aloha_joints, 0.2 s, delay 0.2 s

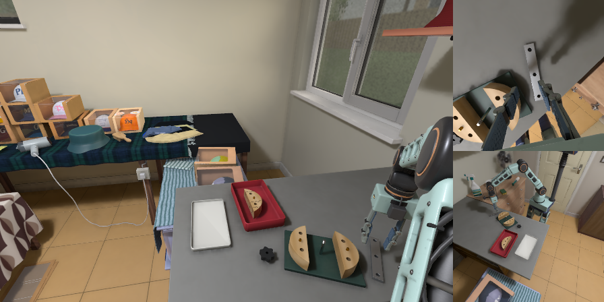R joints 32 36 0 84 0 60 -11, 502 -300 1054, 0 0 -100, -37 -93 0, 47. Torso joints 437. Base. Camera 12 139 1603, 89 5 -46, 6 -100 0
[0.561, 0.632, -0.006, 1.469, 0.002, 1.042, -0.184, 0.34, 0.437, 0.000, 0.000, 0.000]

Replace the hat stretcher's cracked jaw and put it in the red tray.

[0.580, 0.723, -0.026, 1.421, 0.012, 0.997, -0.162, 0.34, 0.437, 0.000, 0.000, 0.000]
